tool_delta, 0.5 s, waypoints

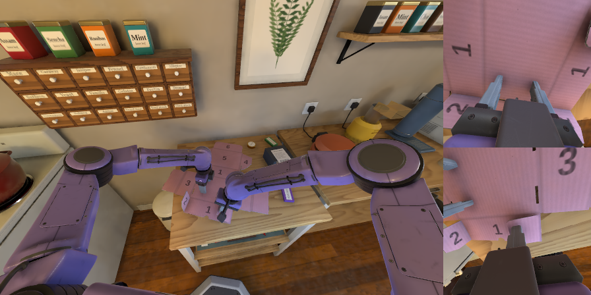R 3 629 280, -24 97 5, 94 25 -22, 0. L -82 646 409, 0 100 0, -24 0 -97, 60. Base. Camera 661, 0 69 73, 100 0 0

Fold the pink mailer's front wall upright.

R492468463475494437515 L516490488500500499500 B500500500
